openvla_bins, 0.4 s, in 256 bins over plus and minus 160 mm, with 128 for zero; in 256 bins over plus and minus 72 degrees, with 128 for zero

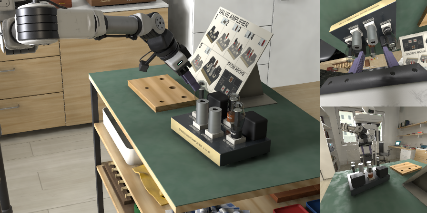R 93 -70 1572, 54 67 51, -34 -38 86, 51. Base. Camera 773, 0 -91 -41

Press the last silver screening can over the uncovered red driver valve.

127 124 125 128 128 128 119 128 128 128
